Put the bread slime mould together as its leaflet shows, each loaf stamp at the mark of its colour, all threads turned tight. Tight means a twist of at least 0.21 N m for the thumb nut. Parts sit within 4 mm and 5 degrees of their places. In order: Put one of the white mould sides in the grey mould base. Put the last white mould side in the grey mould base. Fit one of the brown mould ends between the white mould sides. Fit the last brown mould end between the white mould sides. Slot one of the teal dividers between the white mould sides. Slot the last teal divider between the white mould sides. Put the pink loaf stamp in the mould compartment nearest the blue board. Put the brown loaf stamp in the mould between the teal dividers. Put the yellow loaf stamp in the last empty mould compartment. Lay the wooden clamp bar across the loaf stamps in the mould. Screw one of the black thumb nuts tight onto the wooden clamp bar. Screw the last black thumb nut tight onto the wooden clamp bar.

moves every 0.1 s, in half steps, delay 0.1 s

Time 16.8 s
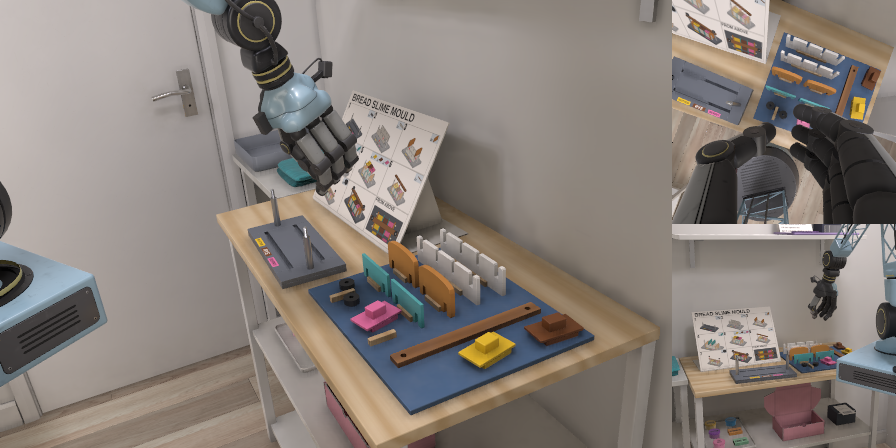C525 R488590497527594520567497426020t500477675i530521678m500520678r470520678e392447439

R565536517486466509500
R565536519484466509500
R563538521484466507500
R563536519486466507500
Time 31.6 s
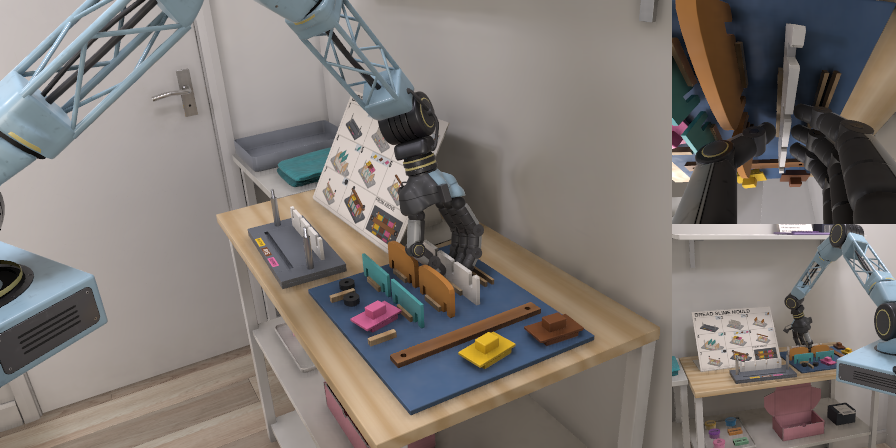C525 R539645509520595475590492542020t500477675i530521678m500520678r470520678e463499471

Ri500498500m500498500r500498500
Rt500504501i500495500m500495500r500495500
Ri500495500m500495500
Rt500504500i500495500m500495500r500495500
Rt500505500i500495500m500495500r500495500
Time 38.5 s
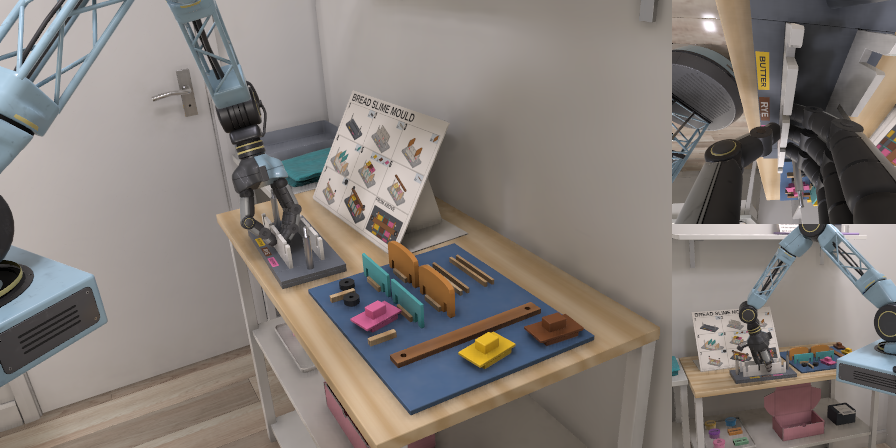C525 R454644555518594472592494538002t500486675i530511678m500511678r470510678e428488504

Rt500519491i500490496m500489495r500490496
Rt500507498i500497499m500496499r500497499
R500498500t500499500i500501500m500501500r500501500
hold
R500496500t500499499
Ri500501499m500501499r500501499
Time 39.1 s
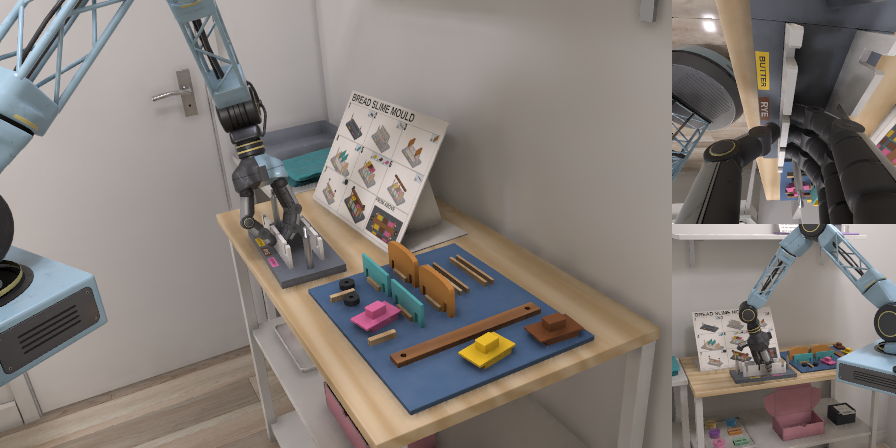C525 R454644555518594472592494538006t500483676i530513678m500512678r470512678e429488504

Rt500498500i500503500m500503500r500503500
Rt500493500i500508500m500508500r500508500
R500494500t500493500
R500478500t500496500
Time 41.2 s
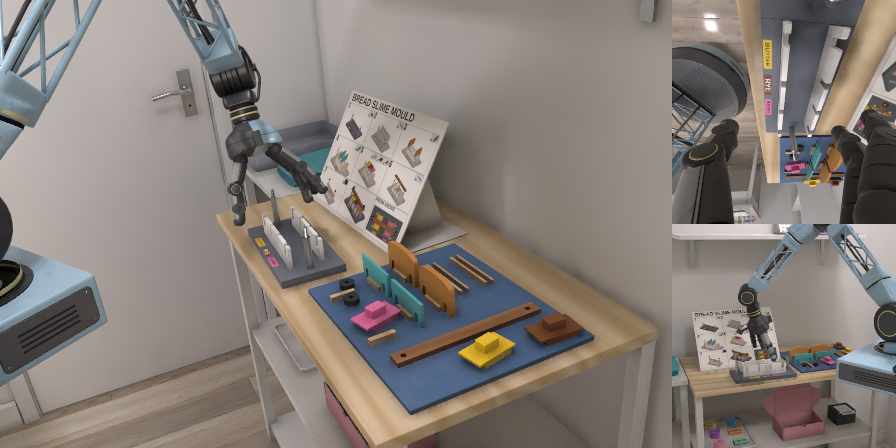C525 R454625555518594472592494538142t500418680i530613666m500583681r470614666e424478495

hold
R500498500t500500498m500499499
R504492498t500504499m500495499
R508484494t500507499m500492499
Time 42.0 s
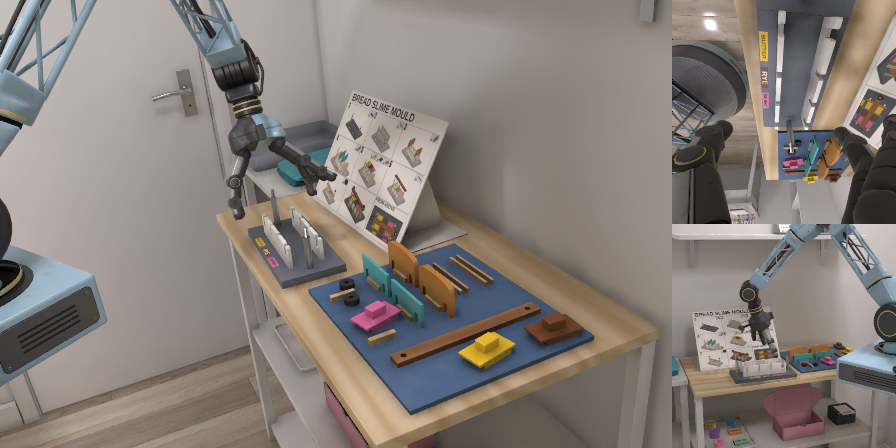C525 R457622553518594472592494538136t500419676i530624657m500578678r470622660e424476492

R551490466512500505500t500506500m500489500
R554492464518500507500t500506499m500489500
R556494462522498507500t500506499m500489500e527482429
R558496462524498507500t500507499m500489500
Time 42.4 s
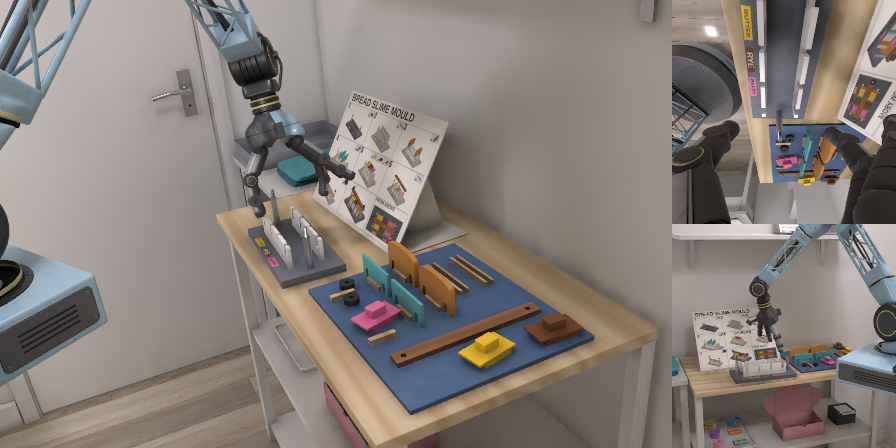C525 R467620547516597479592493538114t500427676i530624657m500565678r470622660e427472483

R560496461522500507500t500508500m500489500
R560498461520500507500t500509500m500489500
R560502462518498507500t500509500m500489500
R562502461518498505500t500509500m500488500
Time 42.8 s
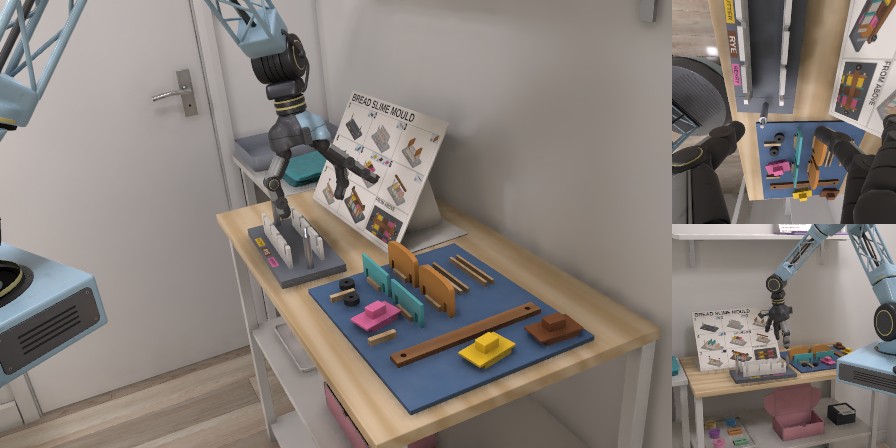C525 R479619540511599494592492538093t500436676i530624657m500551678r470622660e433470469

R562502461518500505500t500509500m500488500e539506436
R560502461518500507500t500509500m500488500
R562504461518500507500t500509500m500488500
R560506462520500507500t500510500m500488500
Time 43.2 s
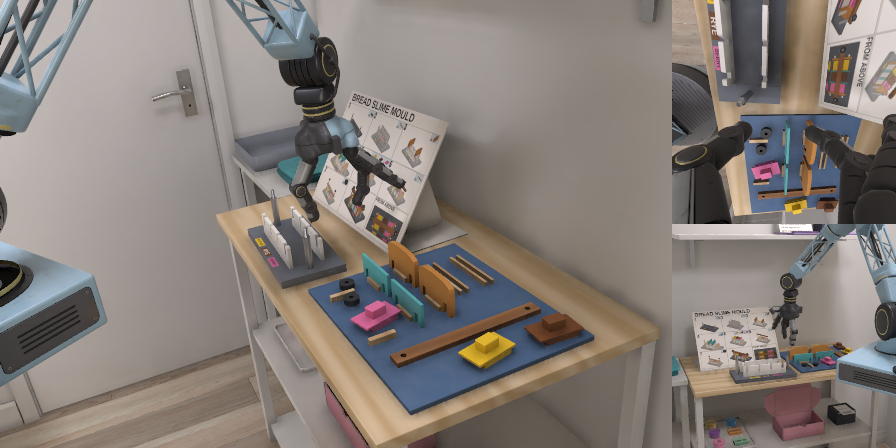C525 R491619532507600506592491538069t500446676i530624657m500537678r470622660e441471457

R558508462520498507500t500511500m500489500
R560510461522498507500t500512500m500495500
R558512462522500507500t500512500m500496500e556540408
R554514464522500509500t500512500e554546406
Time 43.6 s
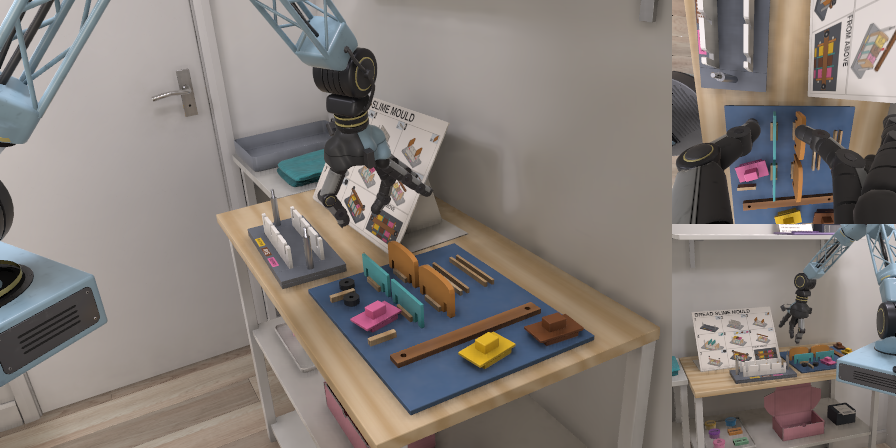C525 R503621525502598520592490538044t500457676i530624657m500525678r470622660e450476442

R547514468518500507500t500512500e545544424
R541516474514500505500t500502499m500496499
R537518478t500509498i500496504m500485495r500500499
R535526477t500502500i500501500m500501500r500503497
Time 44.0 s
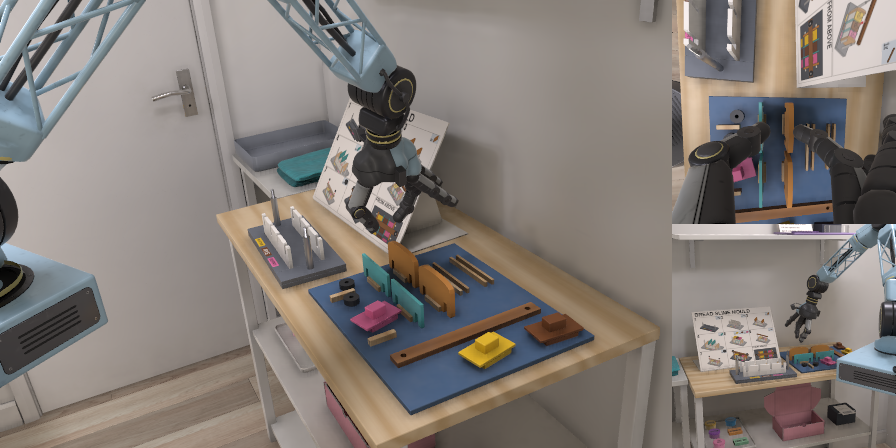C525 R513624518498595531593490537030t500469676i530624657m500522678r470622660e459484426

R531530483t500504500
R523530487t500499501m500506502
R512526491t500503501m500503501
R506520496r500505496
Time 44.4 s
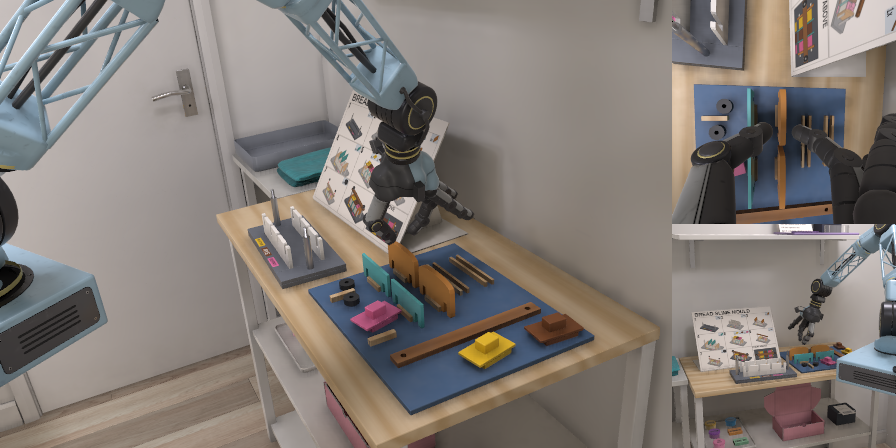C525 R519629515497595532593490537026t500472675i530623658m500522678r470621660e464490424

R502510500
Rt500501500m500501500r500503497
R500500500
hold
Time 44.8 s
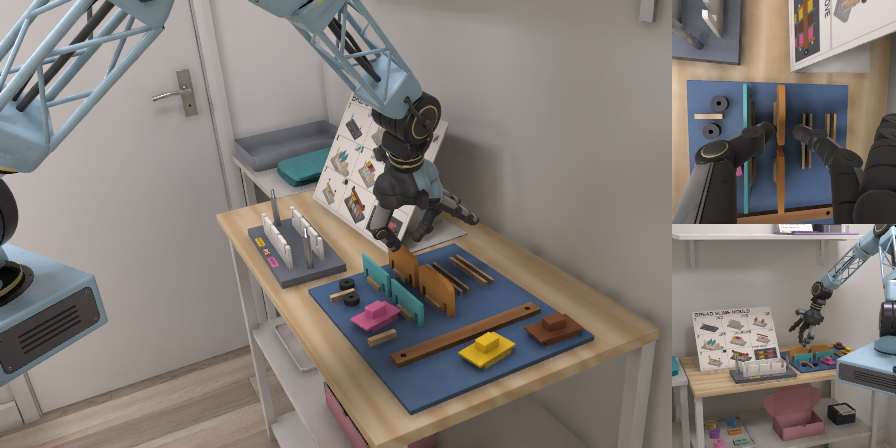C525 R520632514498595532593490536025t500475676i530623658m500523678r470625657e465492424

R500502500
R500514500
R498528502
R498538502
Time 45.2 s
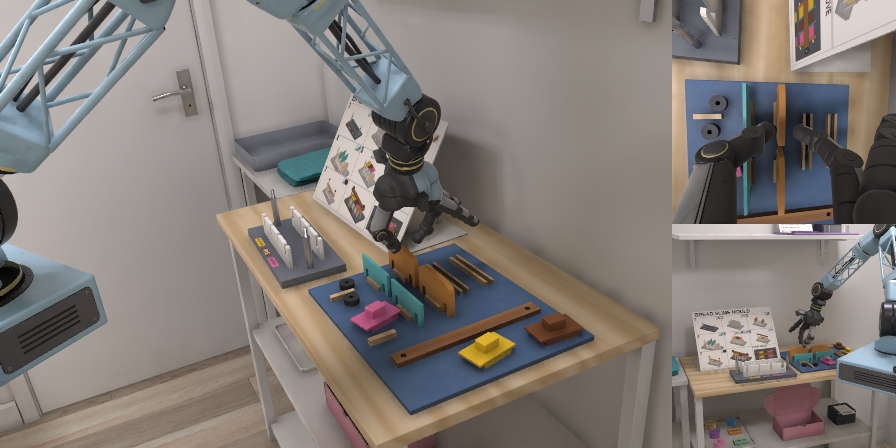C525 R520635514498595532593490536025t500475676i530623658m500523678r470625657e466493425

R500536500
R500526500
R500518500
hold
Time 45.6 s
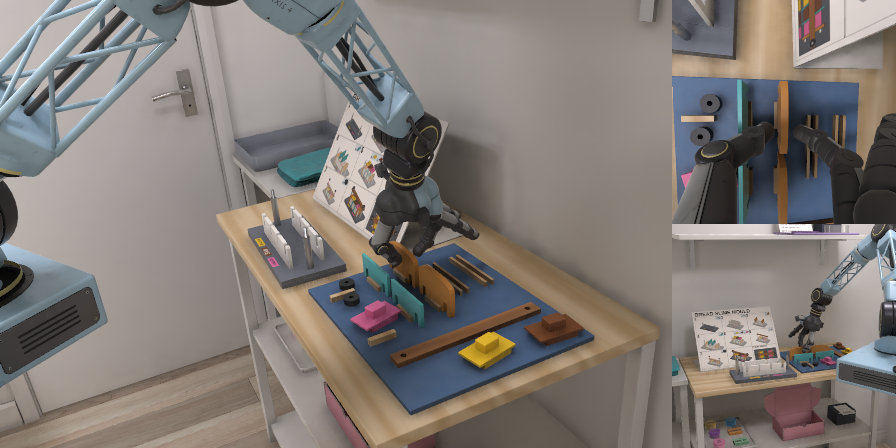C525 R520641514497595532593490536025t500475676i530623658m500523678r470625657e469496426

hold
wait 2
Rt500503500m500499500
Rt500506500m500495500
hold
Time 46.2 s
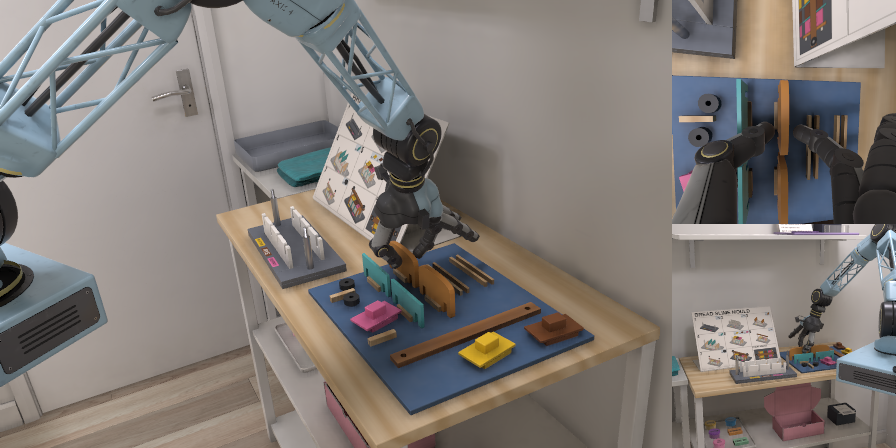C525 R520641514498595532593490536025t500475676i530623658m500523678r470625657e469496426

Rt500506500m500495500
Rt500506500m500495500
Rt500506500m500495500
Rt500506500m500495500
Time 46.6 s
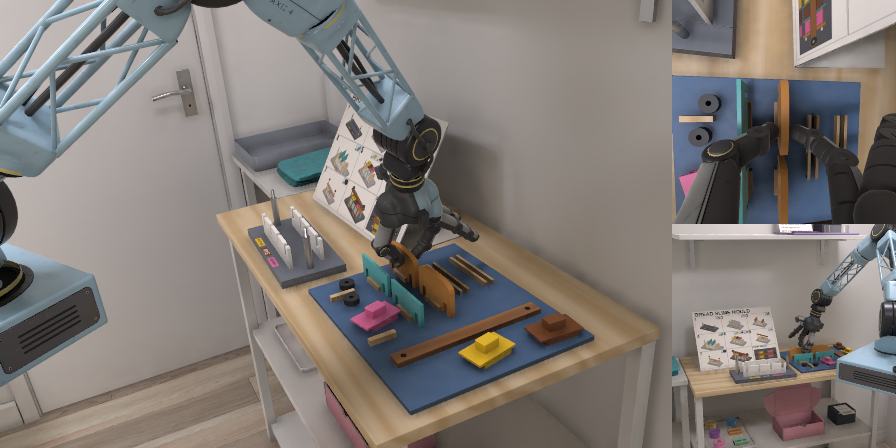C525 R520641514498595532593490536012t500482676i530623658m500517678r470625657e469496426

Rt500501500m500499500
Rt500509496i500499500m500485494r500497503
Rt500518491i500496503m500471485r500493506
Rt500526486i500493506m500462477r500493506
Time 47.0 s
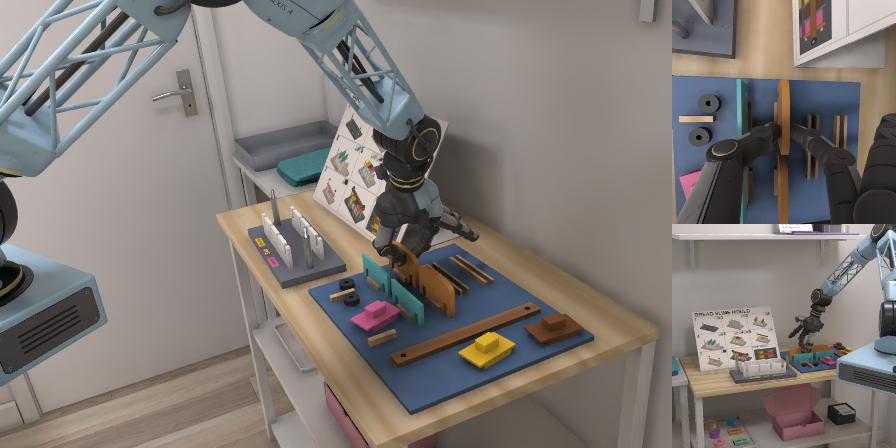C525 R520641514498595532593490536006t500485676i530622659m500514678r470624657e469496426

Ri500494505m500464478r500492506
R500500500i500495504m500463478r500492506
Ri500495503r500492506
Ri500496503r500492505
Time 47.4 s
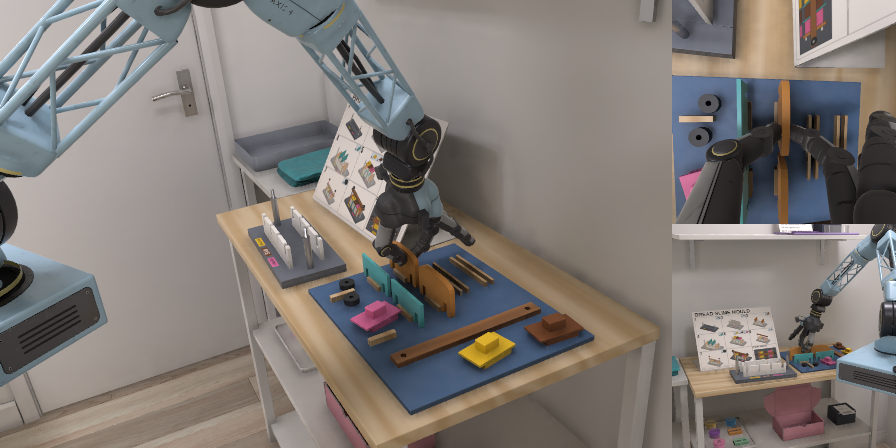C525 R520641514498595532593490536003t500487675i530613667m500513677r470615665e469496426

R500496500i500497502r500492505
R498480502i500495503r500492505
R492460504i500498501r500492505
R476438509i500498501e468460491
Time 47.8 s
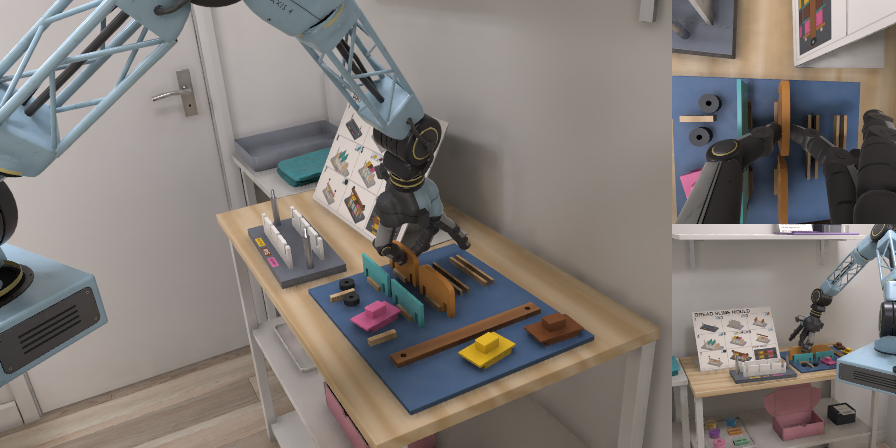C525 R520640514498595532593490536003t500487675i530607671m500513677r470605671e468495426

R463430514500504500500i500497502
R463442514500518500500
R467464515500530500500
R469478513500538502500
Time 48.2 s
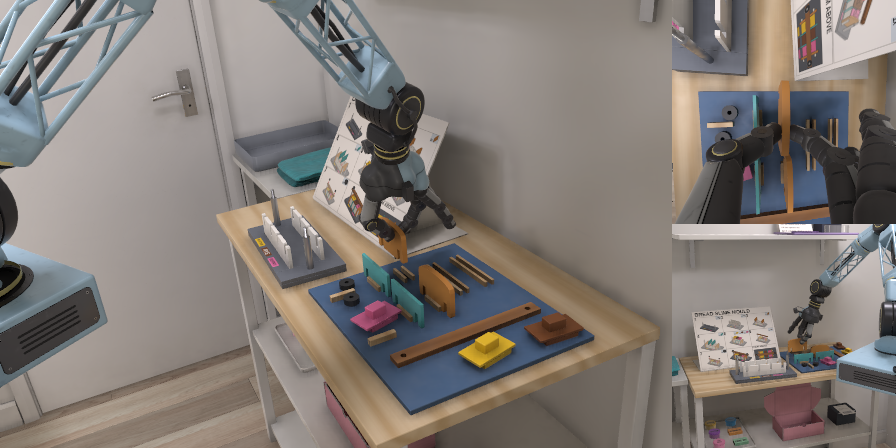C525 R514628517500595532594489532003t500487675i530604673m500513677r470600675e460486426

R467482513500540500500i500501499
R463482514500540500500
R457482518500538500500i500500499
R455482520500538500500i500498501
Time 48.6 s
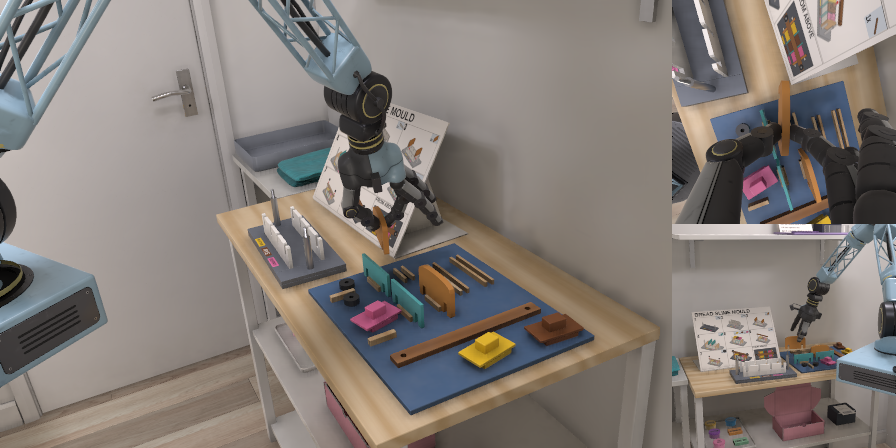C525 R508624519508595531599490505003t500487675i530604673m500513677r470599675e450475436

R453482522500538500500i500496502
R451482522500538500500i500495503e431460561
R451482522500538498500e432466557
R455484518500534498500e436470551
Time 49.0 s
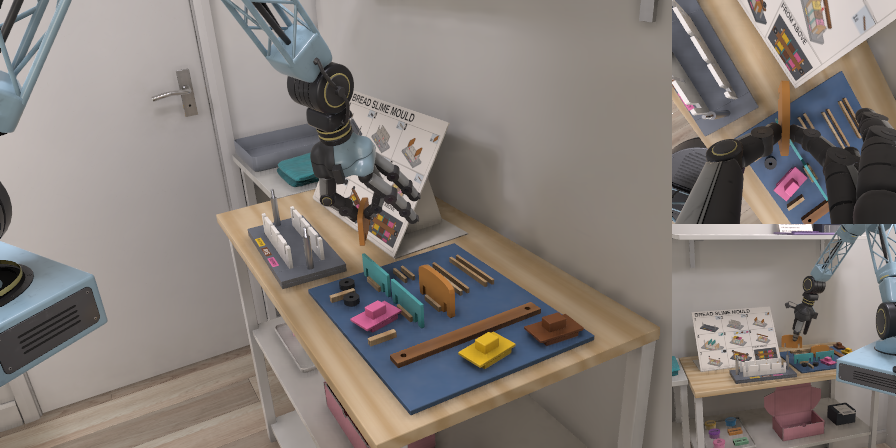C525 R499620524516594528597490477003t500487675i530600674m500513677r470599675e437467448

R459486518500532500500e440476551
R463488516498530500500e442480550
R465488515498528500500e442484548
R465488515498526500500e444486546
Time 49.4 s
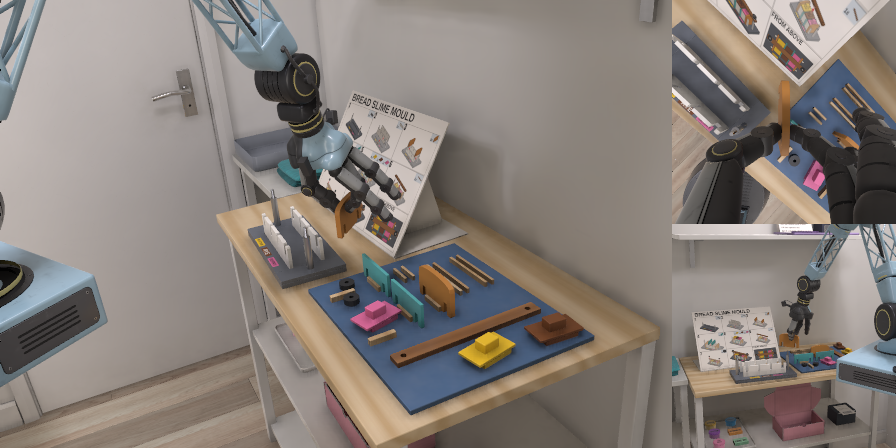C525 R491617527523594524589489455003t500487675i530598676m500513677r470599675e424461458

R467488515500524500500e444486544
R469488515500524500500e446488542
R467488515500526500500e446490540
R467490515498526500500e448494538
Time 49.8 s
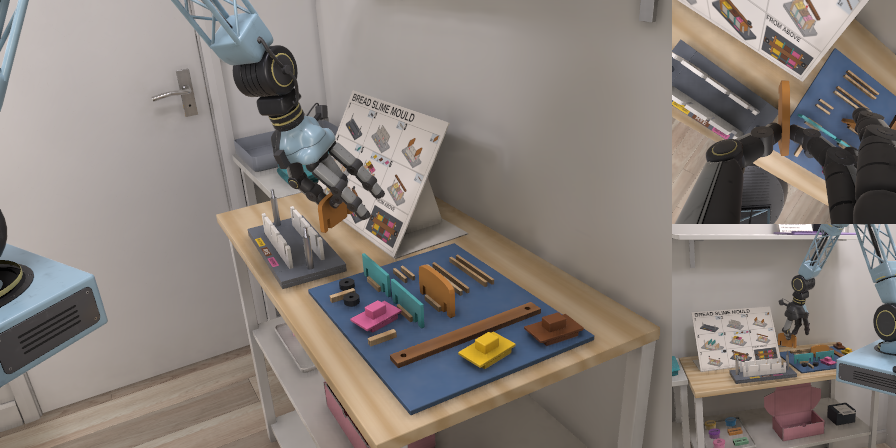C525 R484615530527594519579490440003t500487675i530598676m500513677r470599675e413459467

R467490515498526500500
R469490515500526498500
R469490515500528498500
R467492515500530500500
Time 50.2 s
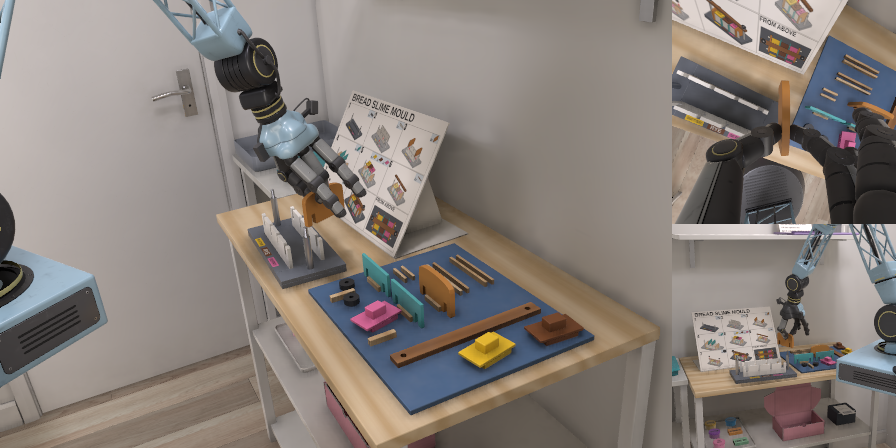C525 R477613533530594514567489426003t500487675i530598676m500513677r470599675e403457474

R469494515498532500500
R471498513498536500500
R471504515498536500500
R471510515500532500500
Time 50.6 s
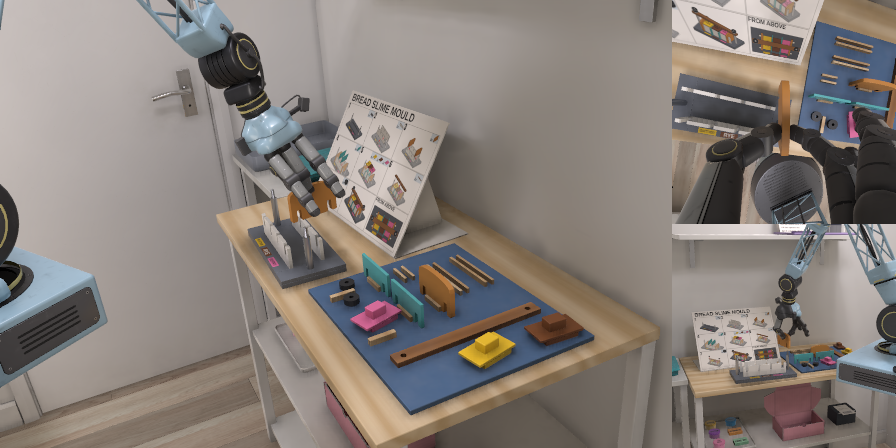C525 R471611535533594506548489413003t500487675i530598676m500513677r470599675e393458481

R469518513500524500500
R469538513500514498500
R471554513
R482558507
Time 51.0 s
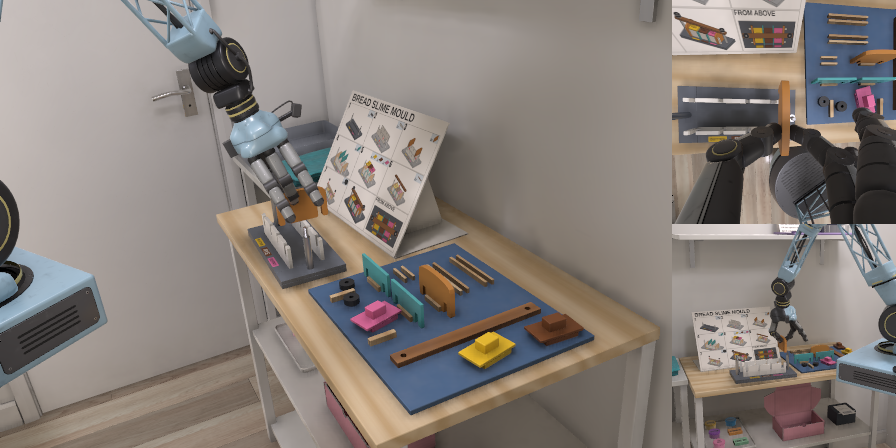C525 R465615538534594500532489406003t500487675i530598676m500513677r470599675e388460489

R492546502
R498524500
R500508500
hold
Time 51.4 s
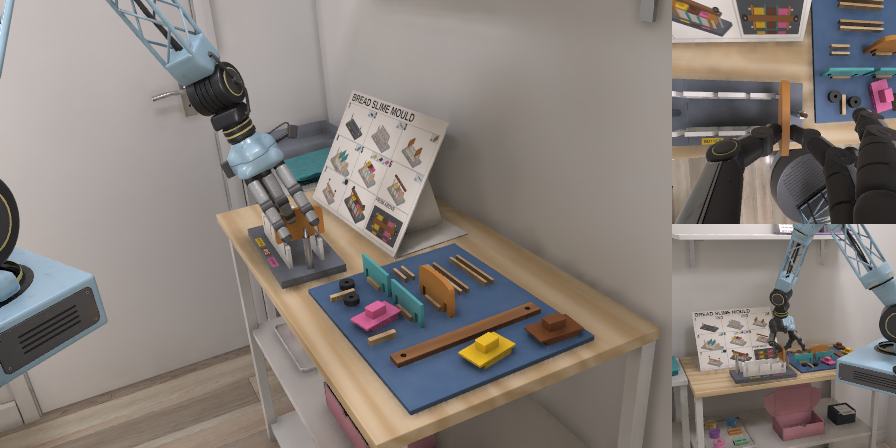C525 R463625539534594500531488406003t500487675i530598676m500513677r470599675e387465497

hold
hold
R502502502
R502508504500500498500
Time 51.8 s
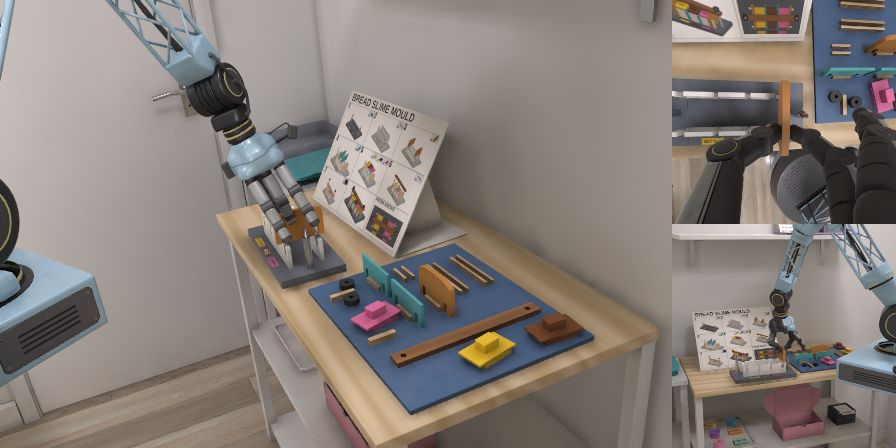C525 R463625539534594500531488406003t500487675i530598676m500513677r470599675e387465497

R502516504
R500524502
R500528502
R500528500502500500500
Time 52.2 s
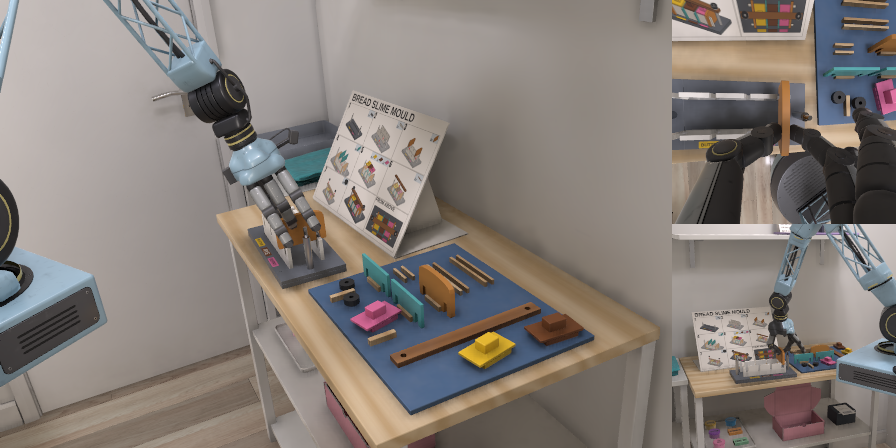C525 R463629540535594500531488406003t500487675i530598676m500513677r470599675e387467500

R498518500
hold
hold
hold
R500504500
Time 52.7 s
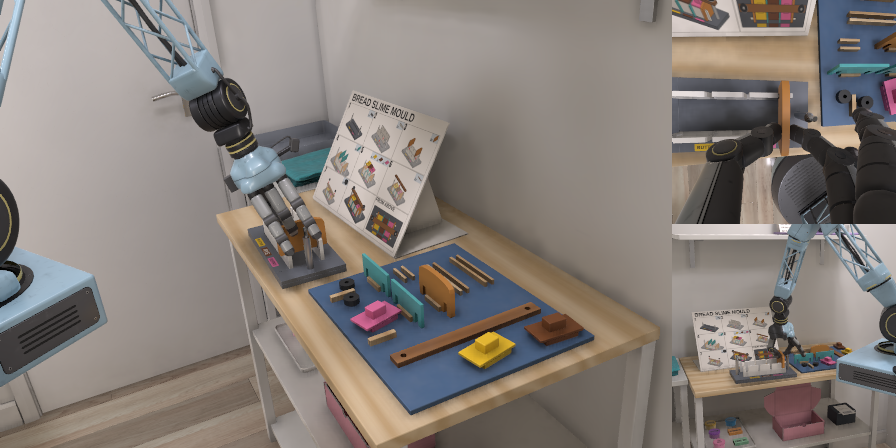C525 R463632540535594500531489406003t500487675i530598676m500513677r470599675e388469503

R500508502
R500516502
R500522500
R500526500
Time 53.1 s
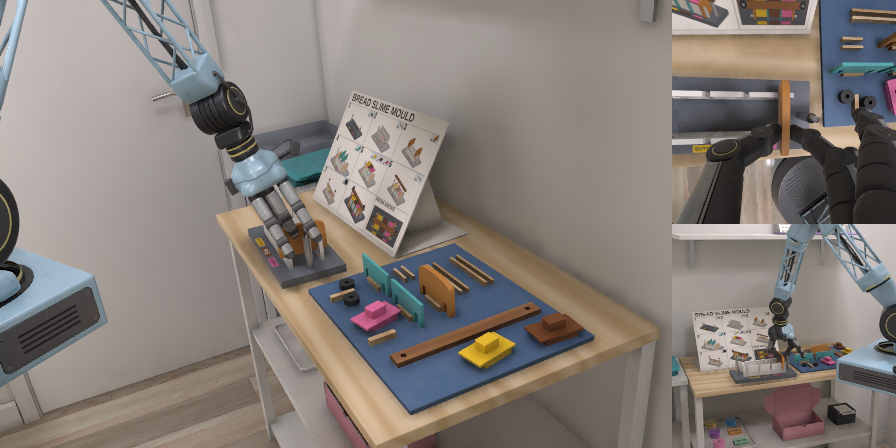C525 R463634540535594500531489406003t500487675i530598676m500513677r470599675e388470504

R500524500
R498518500
R498514500
R500508500
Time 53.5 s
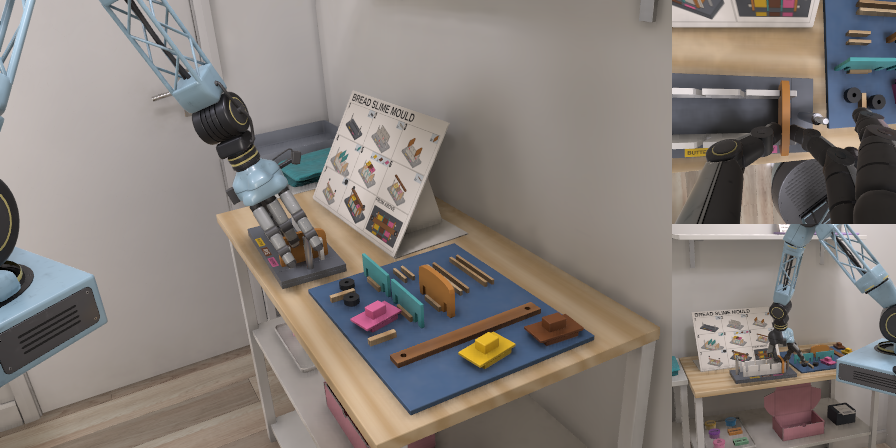C525 R463639540535594500531489406003t500487675i530598676m500513677r470599675e389474508

hold
hold
R500502500t500513494m500480491
R500498500t500500501m500499500e506498494
Rt500499500m500500501
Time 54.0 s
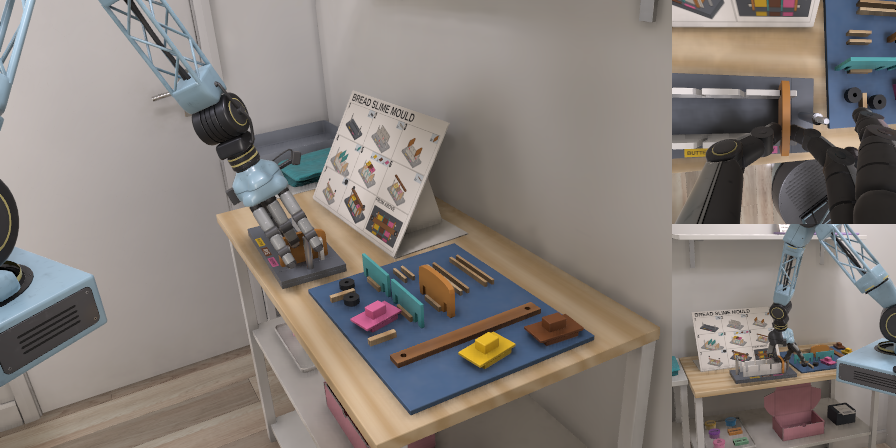C525 R463639540535594501531489406003t500487675i530598676m500513677r470599675e389474509

Rm500500499
Rt500499499m500500499
hold
Rt500495500i500502499m500504500r500502499
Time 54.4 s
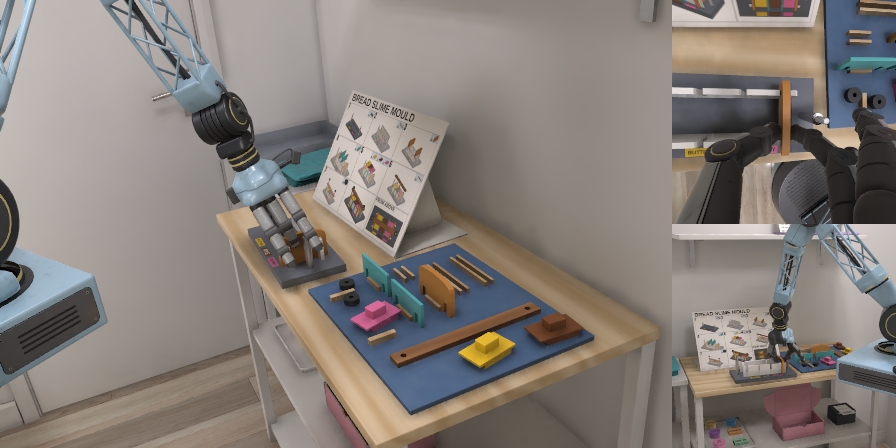C525 R463639540535594500531489406008t500485675i530598676m500516678r470599675e390473508

Rt500491500i500514492m500507500r500513492
Ri500515491r500519488
Rt500495500i500513491m500503500r500518488
R500496498t500497500i500509493r500511491
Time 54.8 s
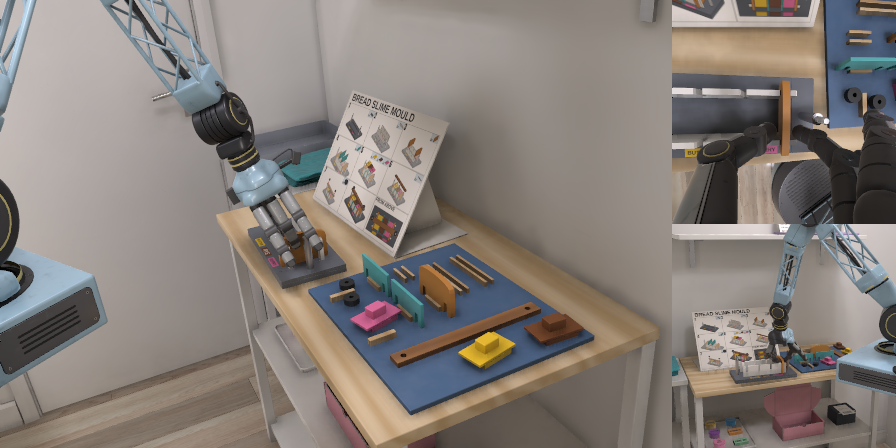C525 R463639540535594500531489406022t500477675i530610668m500522678r470614666e390473508

R500480498i500511492m500501500r500507494
R502458498i500510492
R512432493i500507494r500503497
R525418483498498500500r500505496
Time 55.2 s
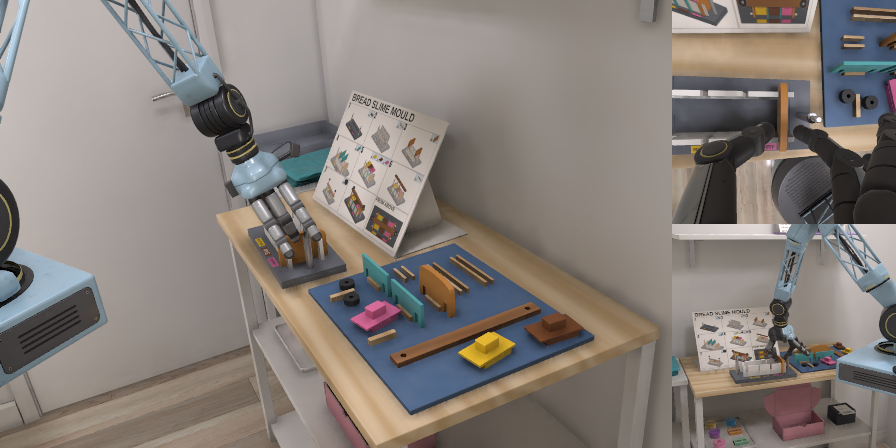C525 R463633540535594501531489406025t500475675i530622659m500523678r470621661e389471505

R535430477496488504500
R537454476492478508500i500501499
R537476478489472512500r500504496e552486452
R533486479487468513500e548494464
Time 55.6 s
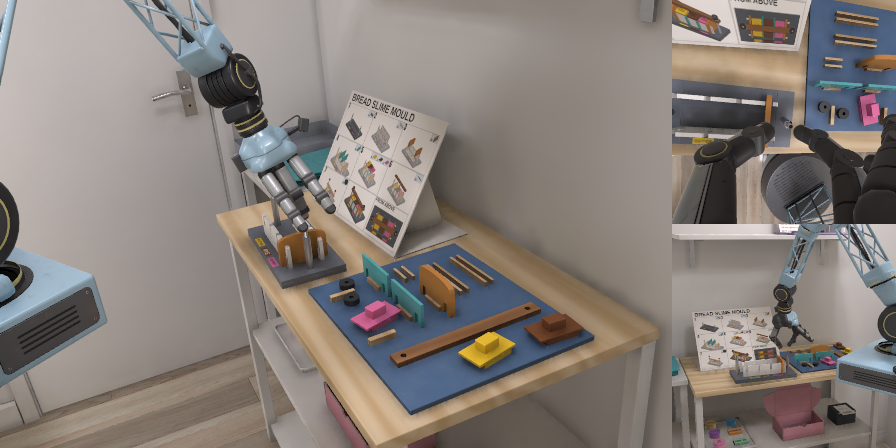C525 R470621535532595500541487410025t500475675i530624657m500523678r470622659e393463491

R535490477487466513500r500503497e549498470
R541494474489464514500r500505496e555500468
R547498470489464514500e561504467
R549502466487464513500r500503497
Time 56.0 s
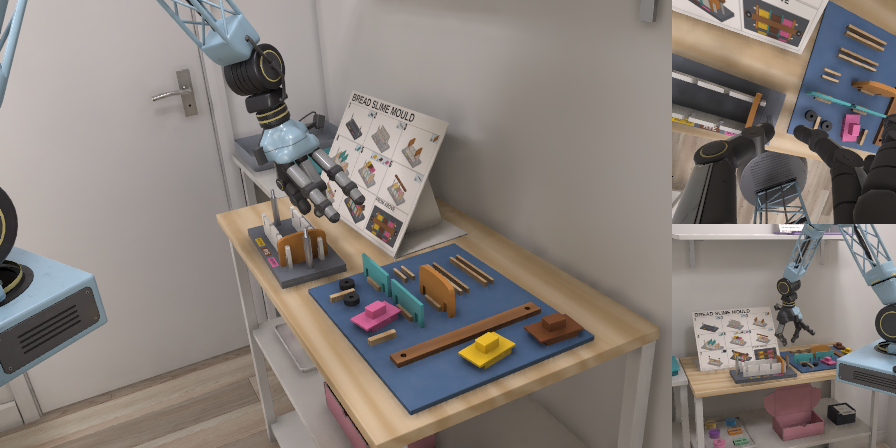C525 R477619531523597499563485424025t500475675i530624657m500523678r470624658e403462484

R551502466488466511500
R551500466489466512500
R551500466489466514500
R551502466487464513500
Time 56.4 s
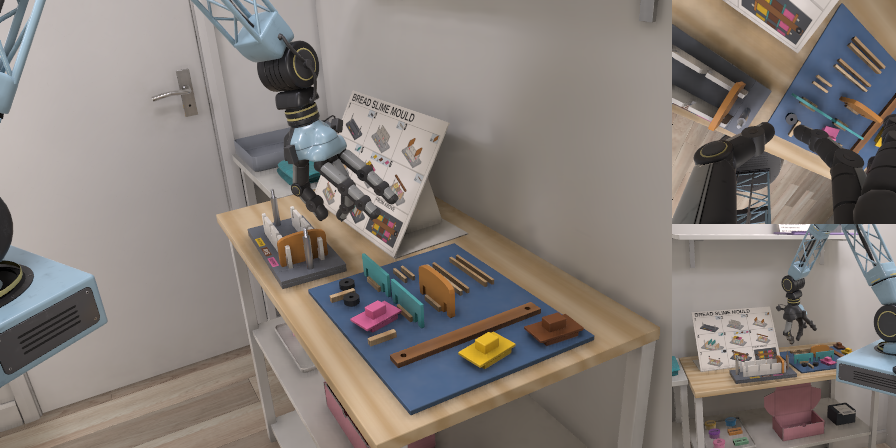C525 R487619524515599496581485443025t500475675i530624657m500523678r470625656e415464479

R551504468488464511500
R549502468486466507500
R549500468484466503500
R549502470484466501500
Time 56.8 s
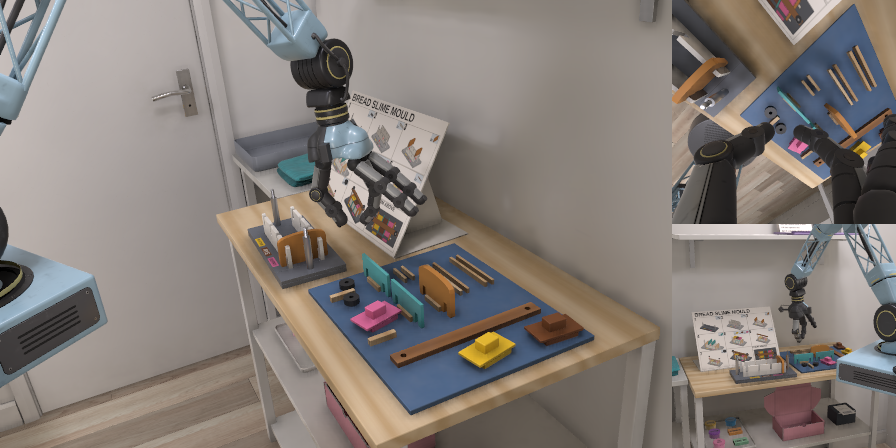C525 R498620517509599489593487467025t500475675i530624657m500523678r470625656e425468476

R549502468482466501500
R549502466482466499500e526516501
R549502468482464499500
R547502468482466499500
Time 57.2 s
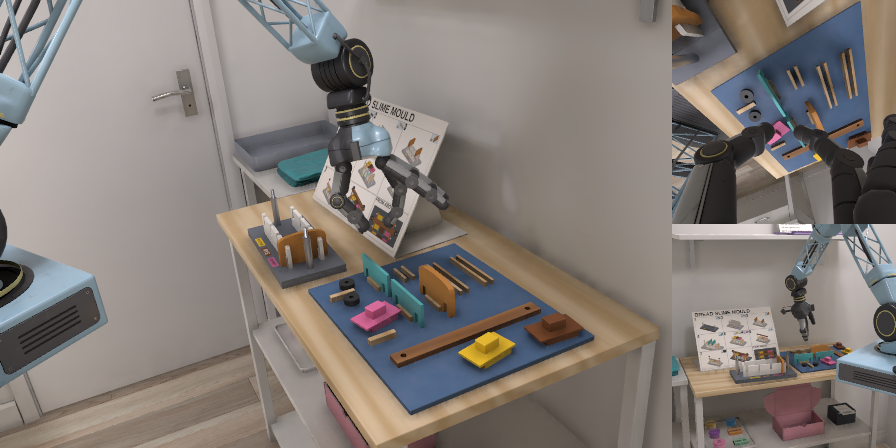C525 R508620510512597480599486492025t500475675i530624657m500523678r470625656e431471476

R545504472482466499500
R543502474482466499500
R537504474482464499500
R533506477482464499500
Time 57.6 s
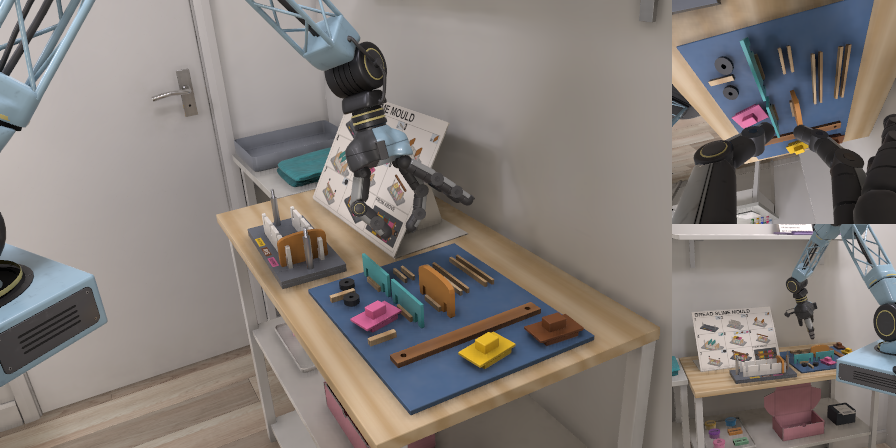C525 R517620504518594472597487519025t500475675i530624657m500523678r470625656e435474477

R525510483484466497500
R523512485484470497500
R529526479490480500500
R537542476494490500500
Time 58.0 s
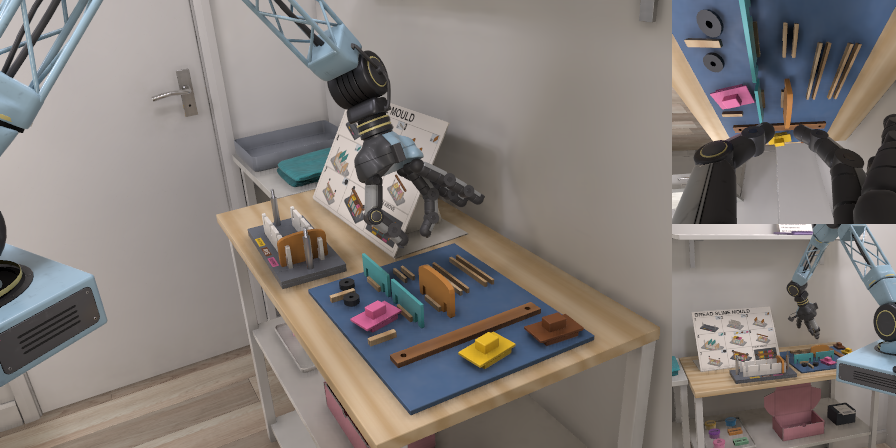C525 R523623500526591466590490542025t500475675i530624657m500523678r470625656e436477479

R531548477
R514542491
R504524498
hold
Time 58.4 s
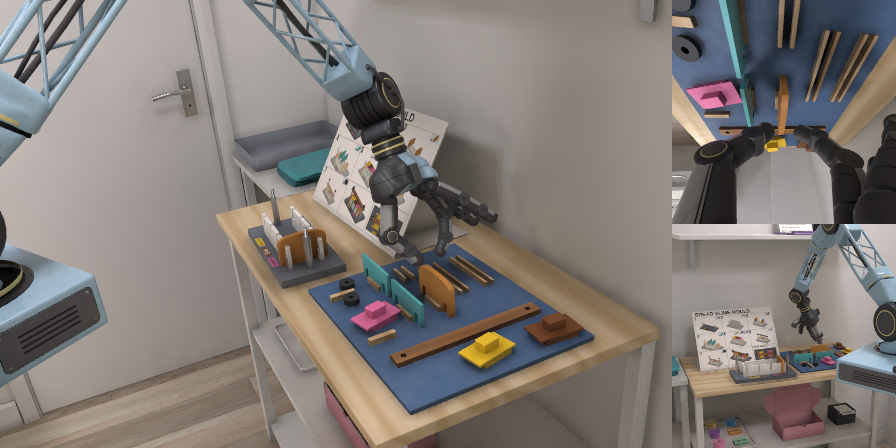C525 R528631496526590465589491544025t500475675i530624657m500523678r470625656e442482481

hold
hold
hold
hold
R502514500
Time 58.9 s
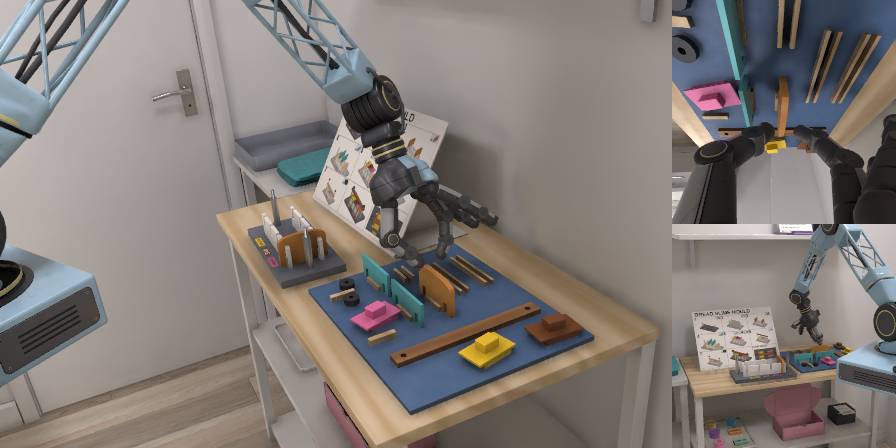C525 R528632496526590465589491544025t500475675i530624657m500523678r470625656e442483482

R504528498e516516503
R504538498
R502536498
R498528500
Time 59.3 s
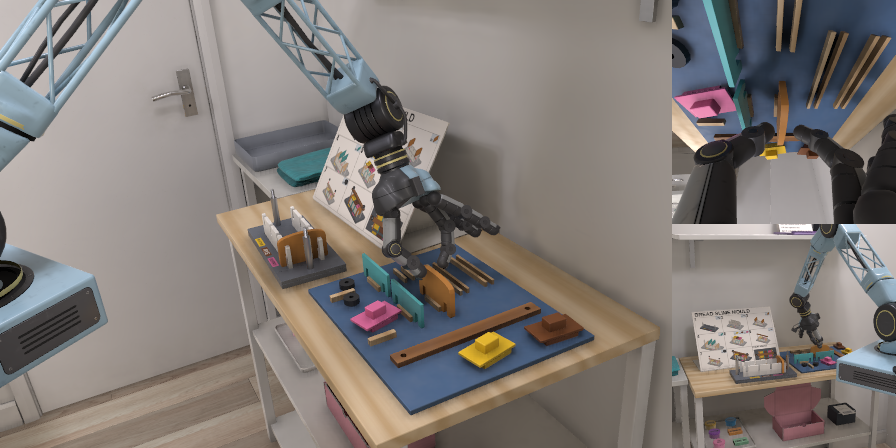C525 R529638496526590465589491544025t500475675i530624657m500523678r470625656e445486483

R500518500
R500508500
hold
hold
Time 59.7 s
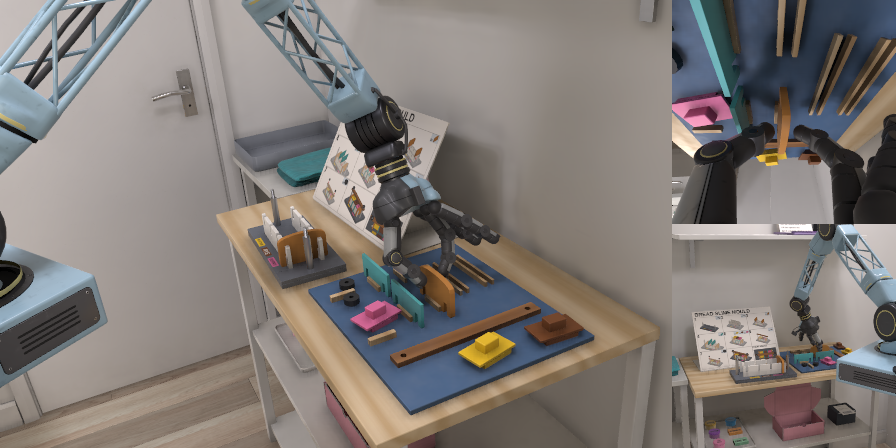C525 R529641496526590465589491544025t500475675i530624657m500523678r470625656e446488485

hold
Rt500501500m500499500
Rt500504500m500496500
hold
Rt500504500m500496500
Rt500504500m500496500
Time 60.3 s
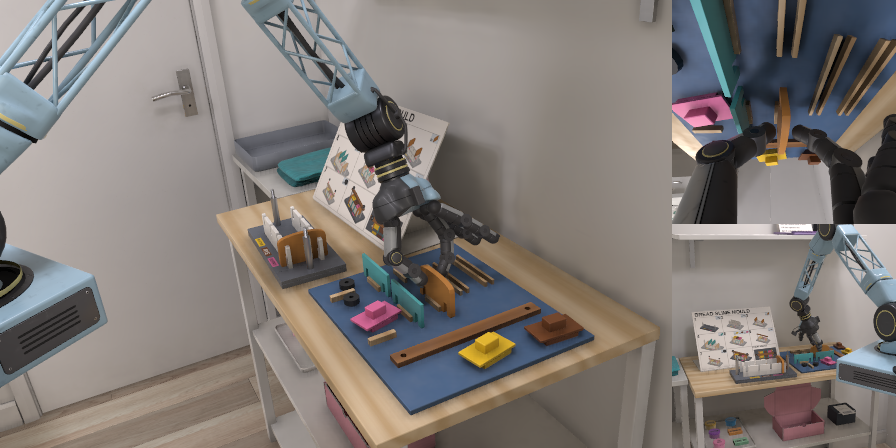C525 R529641496527590465589491544020t500478675i530624657m500520678r470625656e446488485

Rt500504500m500496500
Rt500504500m500496500
Rt500504500m500496500
Rt500504500m500496500
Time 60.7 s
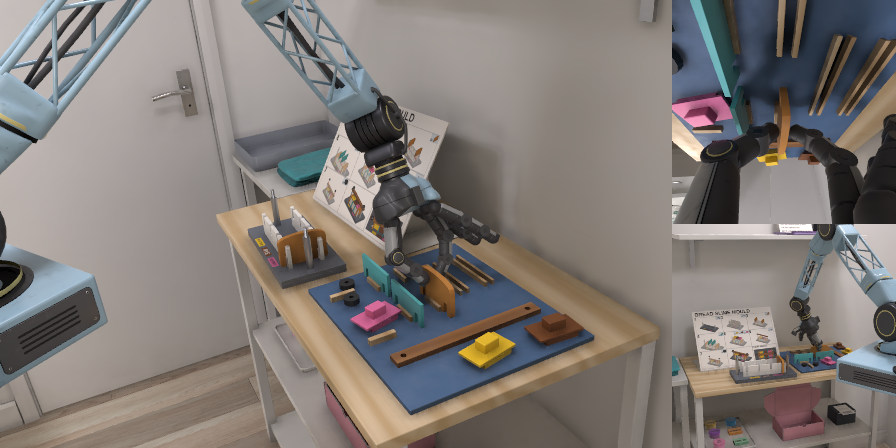C525 R529641496527590465589491544011t500482675i530624657m500516678r470625656e446488485

Rt500501500m500496500
Rt500507497i500497502m500487495r500497503
Rt500517492i500493506m500473486r500493506
Rt500525487i500492506m500464478r500493506
Ri500492506r500492506
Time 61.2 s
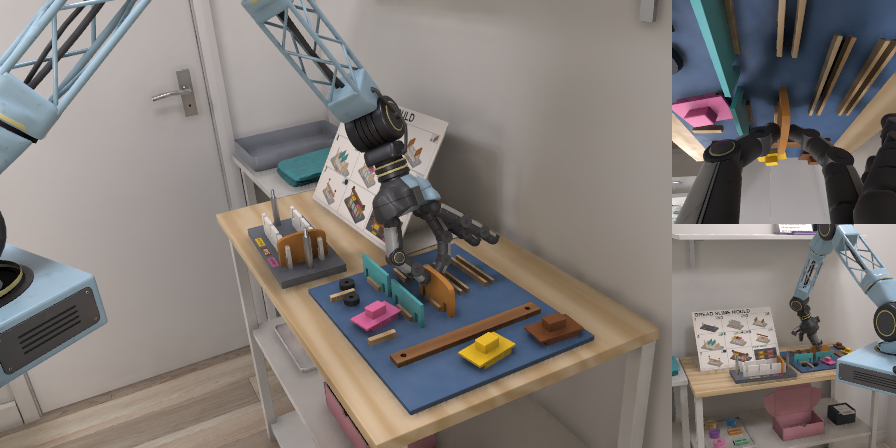C525 R529641496527590465589491544005t500484675i530621659m500512677r470623659e446488485

R500500500t500524488i500492506m500464479r500492506
Ri500492505r500492506
Ri500492505r500492505
R500496500i500492505r500492505
